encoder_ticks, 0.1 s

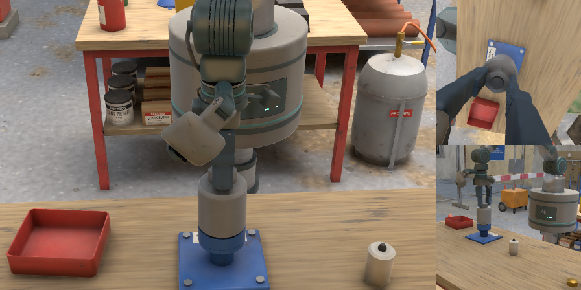R joints 21 41 92 0 47 85, 595 -214 193, 0 0 -100, 96 -27 0, 39. Torso joints 267. Camera 1311 -430 721, -82 24 -53, 28 96 0
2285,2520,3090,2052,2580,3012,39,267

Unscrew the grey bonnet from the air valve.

2274,2515,3099,2052,2578,2685,1,267
